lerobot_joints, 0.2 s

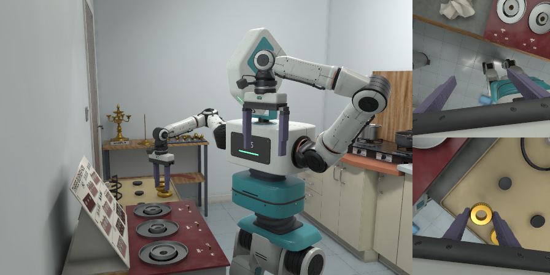R joints 73 122 -82 124 -87 80 -10, 205 -525 97, 0 -1 -100, 21 -98 1, 57. L joints 159 44 -110 108 -36 105 -118, 286 200 415, 0 1 -100, 0 -100 -1, 128. Torso joints 390. Base. Camera 1086 923 638, -61 -77 -18, -78 62 -1
{"right_j1.pos": 72.9, "right_j2.pos": 121.9, "right_j3.pos": -82.1, "right_j4.pos": 123.8, "right_j5.pos": -86.7, "right_j6.pos": 79.7, "right_j7.pos": -9.9, "right_grip.pos": 44, "left_j1.pos": 159.0, "left_j2.pos": 44.4, "left_j3.pos": -110.4, "left_j4.pos": 107.9, "left_j5.pos": -36.1, "left_j6.pos": 105.3, "left_j7.pos": -118.1, "left_grip.pos": 100, "t1.pos": 389.6, "forward.pos": 0.0, "left.pos": 0.0, "turn_left.pos": 0.0}

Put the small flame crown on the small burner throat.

{"right_j1.pos": 73.4, "right_j2.pos": 115.2, "right_j3.pos": -78.6, "right_j4.pos": 127.8, "right_j5.pos": -86.7, "right_j6.pos": 82.9, "right_j7.pos": 0.9, "right_grip.pos": 40, "left_j1.pos": 159.0, "left_j2.pos": 44.5, "left_j3.pos": -110.5, "left_j4.pos": 108.0, "left_j5.pos": -36.1, "left_j6.pos": 105.1, "left_j7.pos": -118.1, "left_grip.pos": 100, "t1.pos": 390.6, "forward.pos": 0.0, "left.pos": 0.0, "turn_left.pos": 0.0}
